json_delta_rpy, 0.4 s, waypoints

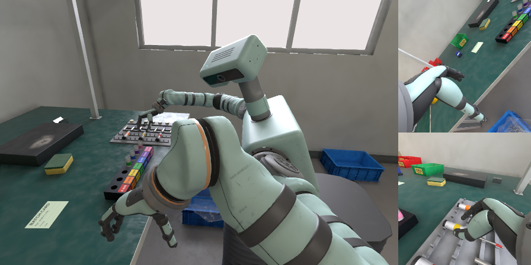R 662 -219 47, -6 64 -76, 100 10 0, 14, tips 13 21 104, 13 59 106, 6 37 62. L 355 434 194, 0 0 -100, -100 0 0, 81, tips 13 10 103, 18 -89 104, 3 -90 105. Base. Camera 224 648 494, 17 -88 -44, -98 -19 1

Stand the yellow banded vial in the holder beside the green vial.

{"right": {"position": {"x": 0.5, "y": 7.6, "z": -19.1}, "rotation": {"roll": 0.0, "pitch": 0.1, "yaw": 0.5}, "thumb": {"thumb_x": -0.1, "thumb_y": 0.1, "thumb_z": 0.0}, "index": {"index_x": 0.1, "index_y": 0.2, "index_z": -0.1}, "middle": {"middle_x": 0.0, "middle_y": 0.0, "middle_z": 0.2}}, "left": {"position": {"x": 0.3, "y": 0.0, "z": -0.1}}, "base": {"forward": 0.0, "left": -0.1, "turn_left": 0.0}}
